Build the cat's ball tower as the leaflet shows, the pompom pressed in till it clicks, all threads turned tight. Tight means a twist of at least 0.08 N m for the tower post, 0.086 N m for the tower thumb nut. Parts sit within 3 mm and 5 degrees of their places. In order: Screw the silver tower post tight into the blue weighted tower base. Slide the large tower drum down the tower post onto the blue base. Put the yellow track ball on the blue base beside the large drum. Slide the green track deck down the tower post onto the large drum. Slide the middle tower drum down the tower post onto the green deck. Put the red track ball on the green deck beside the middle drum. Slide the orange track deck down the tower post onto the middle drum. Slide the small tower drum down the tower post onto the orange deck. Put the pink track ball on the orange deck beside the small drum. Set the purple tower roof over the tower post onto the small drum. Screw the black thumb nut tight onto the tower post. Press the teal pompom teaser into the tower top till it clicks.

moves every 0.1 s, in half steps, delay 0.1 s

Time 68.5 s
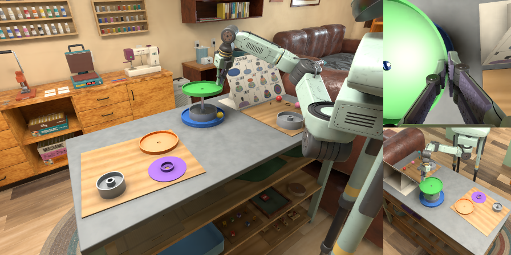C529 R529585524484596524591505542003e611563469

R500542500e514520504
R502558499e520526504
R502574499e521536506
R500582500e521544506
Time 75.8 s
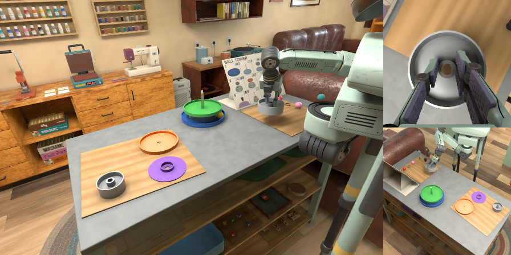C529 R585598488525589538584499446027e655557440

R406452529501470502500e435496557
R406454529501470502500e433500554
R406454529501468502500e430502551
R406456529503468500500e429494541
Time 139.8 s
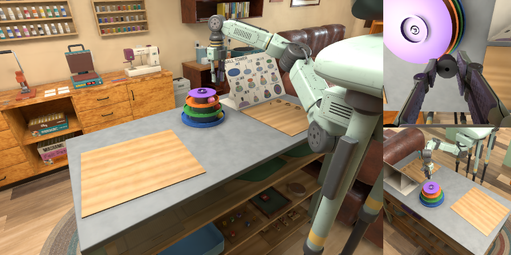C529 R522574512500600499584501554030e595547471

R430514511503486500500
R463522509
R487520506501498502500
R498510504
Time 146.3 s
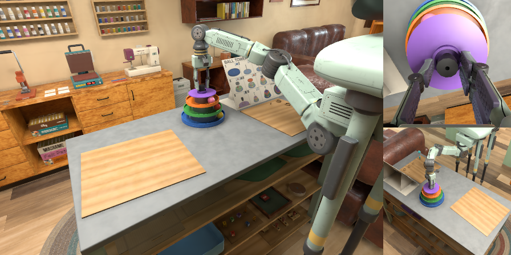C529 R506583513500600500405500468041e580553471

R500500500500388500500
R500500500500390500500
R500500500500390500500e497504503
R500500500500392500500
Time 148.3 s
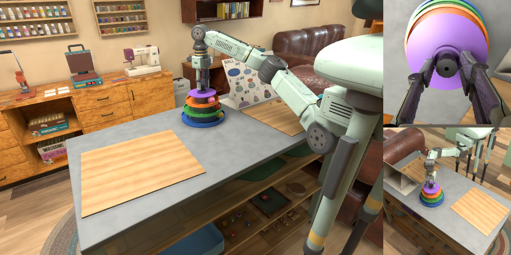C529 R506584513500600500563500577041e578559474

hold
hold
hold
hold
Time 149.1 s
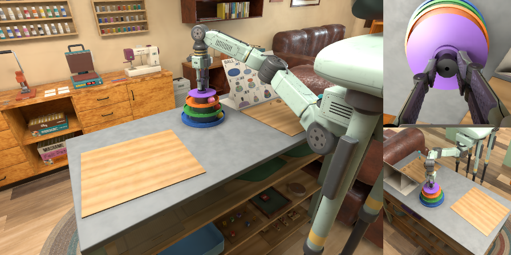C529 R506584513500600500564500577030e578559474

R501500502500544500500
R501500502500588500500e503494497
R500500500500608500500
R500500500500610500500
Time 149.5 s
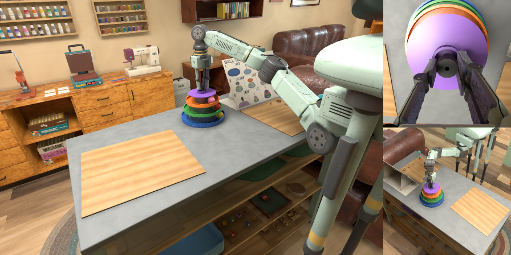C529 R506584513500600500590500544030e578559474

R501500502500612500500e504492499
R501500502500612500500
R501500502500610500500
R501500502500610500500e503492497
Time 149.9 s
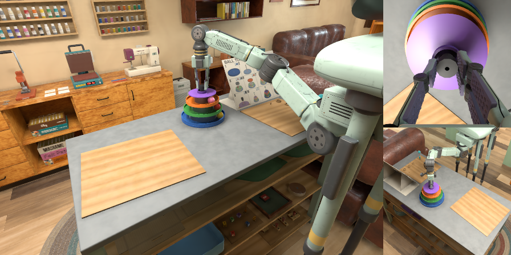C529 R506584513500600500593500463030e579558473

R501500502500610500500
R501500502500610500500
R501500502500612500500e502490496
R501500502500612500500
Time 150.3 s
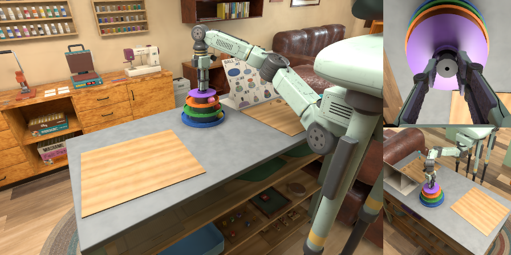C529 R506584513500600500537500407030e579557473

R501500502500612500500
R501500502500612500500e503490497
R500500500500612500500
R501500502500612500500
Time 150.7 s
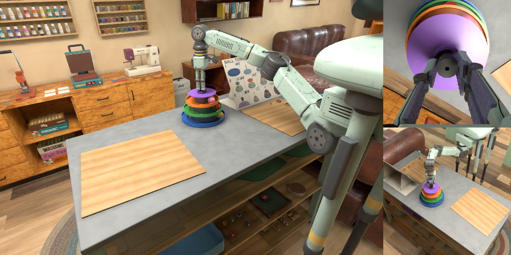C529 R506584513500600500457500410030e580555472

R501500502500612500500e502490496
R501500502500610500500
R501500502500610500500e503488495
R500500500500612500500
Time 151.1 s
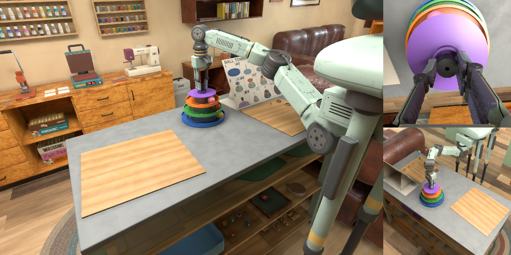C529 R506584513500600500405500470030e580553472

R500500500500612500500
R501500502500610500500e502488493
R501500502500610500500
R501500502500610500500
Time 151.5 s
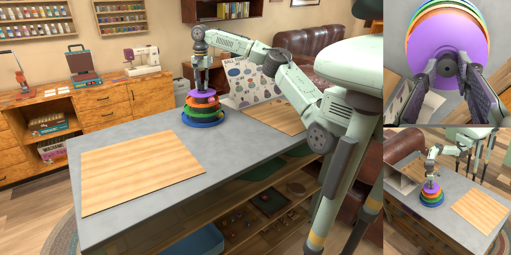C529 R506584513500600500413500550030e580551470

R500500500500610500500e502486493
R500500500500612500500
R501500502500612500500
R501500502500606500500e502488493
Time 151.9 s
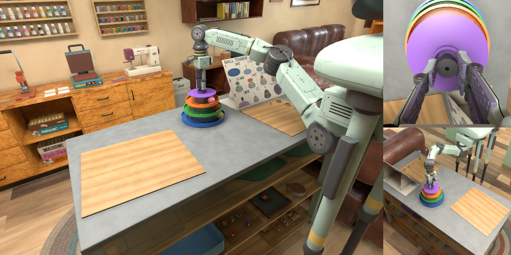C529 R506584513500600500478500598030e580549469

R501500502500564500500
R501500502500522500500
hold
hold
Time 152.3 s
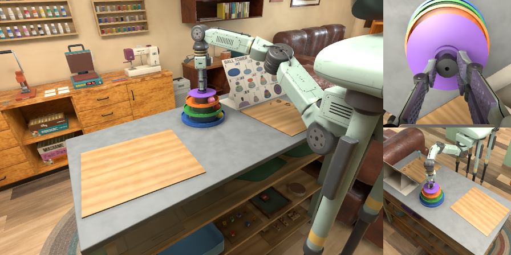C529 R506584513500600500517500599030e580547468

R501500502500500500511
hold
hold
hold
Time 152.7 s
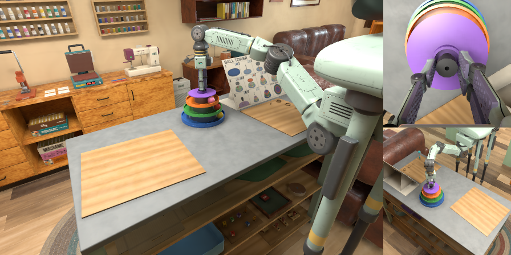C529 R506584513500600500518500598040e580547468

R499500498
hold
R499500498500474500500
R500500500500432500500
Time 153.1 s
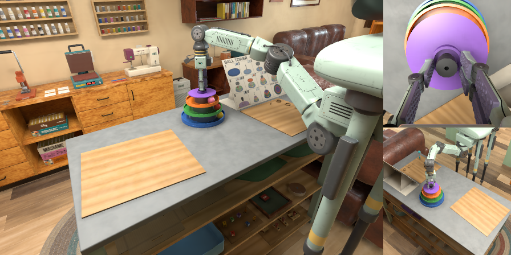C529 R506584513500600500515500599041e580547468

R500500500500400500500e500508506
R500500500500392500500
R500500500500388500500
R500502500500388500500e501510504
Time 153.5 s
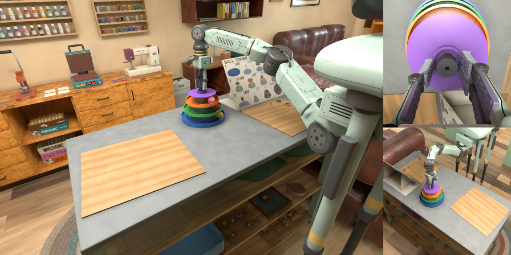C529 R506584513500600500446500584041e580549470

R500502500500390500500
R500498500500390500500
R500500500500390500500e498508504
R500502500500388500500
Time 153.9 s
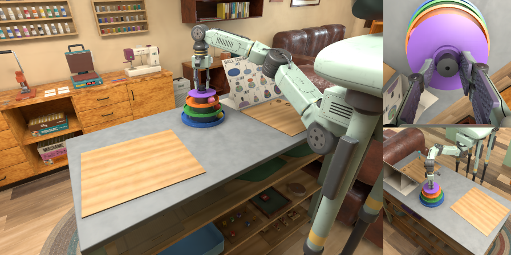C529 R506584513500600500402500518041e580552471

R500500500500390500500
R500500500500390500500e498508501
R500500500500390500500
R500500500500390500500
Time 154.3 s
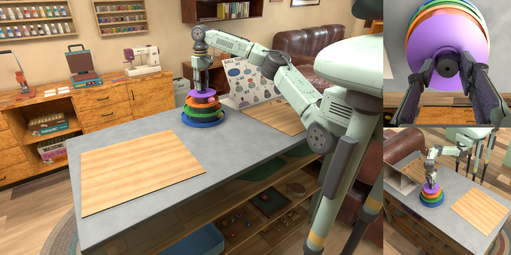C529 R506584513500600500420500440041e580554472

R500500500500392500500e500506503
R500500500500390500500
R500498500501388502500
R498500501501388502500e500506503
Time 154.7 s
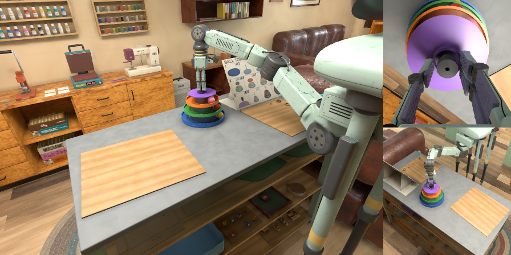C529 R506584513500600500490500401041e580555472

R500502500502390499500
R500500500502388499500e497502500
R500500500500388500500
R500500500500390500500
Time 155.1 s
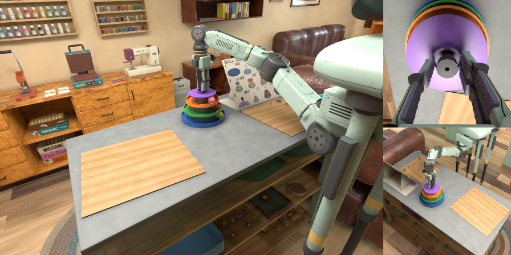C529 R506584513500600500566500425041e579557473

R500500500500388500500e500506503
R500500500500390500500
R500500500500390500500e498502501
R500502500500390500500
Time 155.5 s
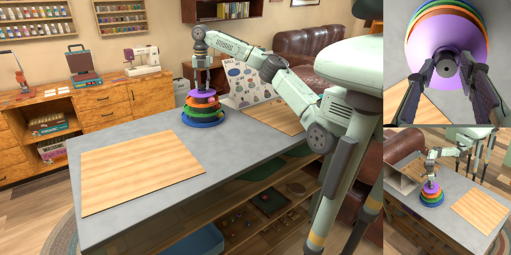C529 R506584513500600500600500498041e579558474

R500500500500390500500
R500500500500388500500e497502500
R500500500500416500500
R500498500500456500500
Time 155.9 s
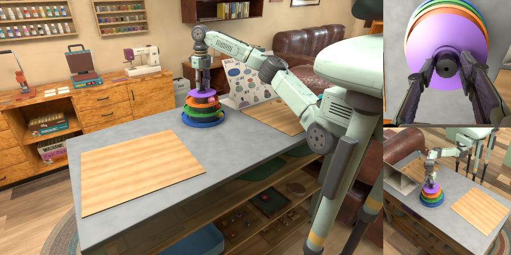C529 R506584513500600500572500569041e579559474

hold
hold
R500500500500500500460
hold
hold
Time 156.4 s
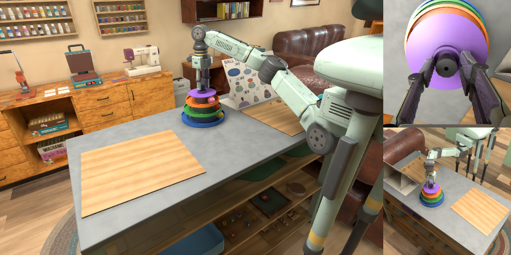C529 R506584513500600500564500577040e578559474

hold
hold
hold
hold
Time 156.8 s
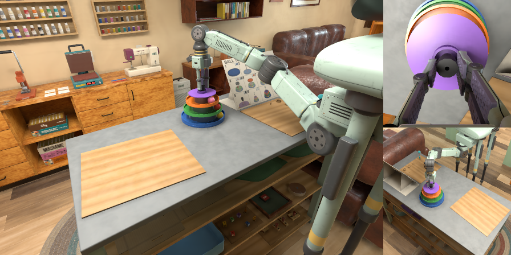C529 R506584513500600499564501577030e578559474

hold
R500500500502526499500
R500500500502570499500
R501502502500600500500e503492500
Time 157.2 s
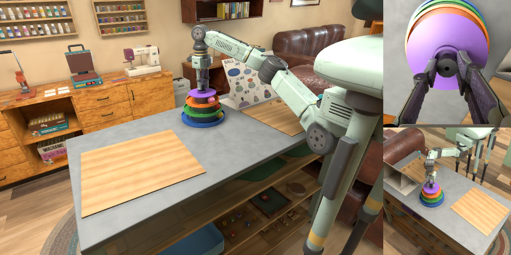C529 R506584513500600500569500573030e578560474

R501502502500608500500
R501502502502612499500
R501500502500612500500e502492499
R501500502500610500500
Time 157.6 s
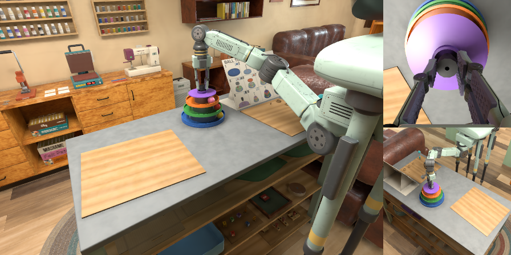C529 R506584513500600500600500503030e579559474

R501500502500612500500
R501500502500612500500e500492497
R501500502500610500500
R501502502500610500500e502492499
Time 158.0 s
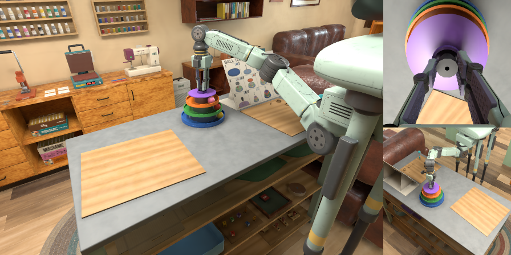C529 R506584513500600500570500429030e579557473

R501502502499612498500
R501502502500610500500e503490497
R501502502500610500500
R501502502500610500500
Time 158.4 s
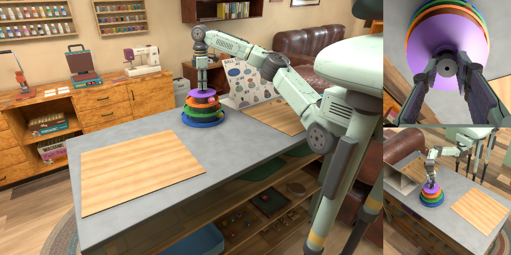C529 R506584513500600500496500400030e580556473

R501502502500610500500e502492496
R501502502500612500500
R500500500500610500500
R500500500500610500500e503490497
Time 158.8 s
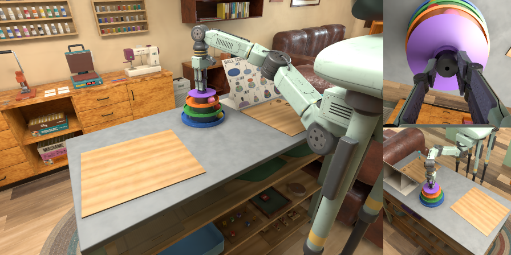C529 R506584513500600500424500435030e580554472

R501500502500610500500
R501502502500610500500e503488495
R501500502500610500500
R500502500500610500500
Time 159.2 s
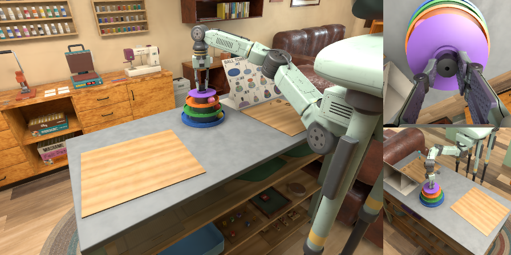C529 R506584513500600500401500512030e580552471

R500502500500612500500e503488495
R500502500501612502500
R501502502500610500500
R501502502500610500500e502488493
